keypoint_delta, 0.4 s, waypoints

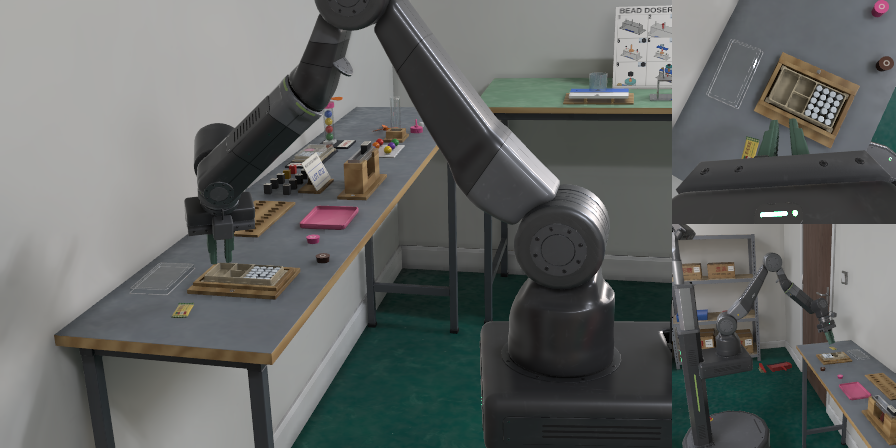R -230 544 1516, -12 91 41, 97 2 24, 15. Base. Camera 622, -2 31 95, 100 5 0

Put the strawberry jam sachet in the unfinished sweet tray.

R427493484524522432526521410 B500500500
